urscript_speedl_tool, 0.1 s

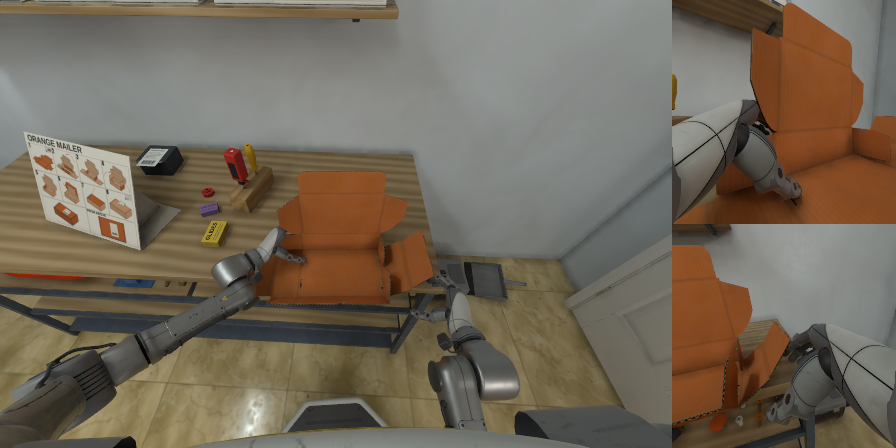R 225 640 296, -49 69 54, 54 -25 81, 82, tips 11 3 134, 25 102 135, 6 99 135, -11 100 132. L -93 656 473, 81 55 23, -13 55 -82, 96, tips 11 -2 135, 25 -114 134, 7 -113 135, -11 -113 131. Base. Head -3 50. Camera 1504, 0 77 64, 100 0 0

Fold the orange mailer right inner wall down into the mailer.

speedl(in_tool([0.017, -0.004, 0.001, -0.04, -0.03, -0.02]), a=5) # right
rq_move(38) # right
set_thumb([0.000, 0.000, 0.000]) # right
set_index([0.000, 0.000, 0.000]) # right
set_middle([0.000, 0.000, 0.000]) # right
set_ring([0.000, 0.000, 0.000]) # right
speedl(in_tool([-0.003, 0.001, -0.004, 0.00, 0.00, 0.00]), a=5) # left
rq_move(0) # left
set_thumb([0.000, 0.000, 0.000]) # left
set_index([0.000, 0.000, 0.000]) # left
set_middle([0.000, 0.000, 0.000]) # left
set_ring([0.000, 0.000, 0.000]) # left
set_base([0.000, 0.000, 0.00])
set_head([0.00, 0.00])
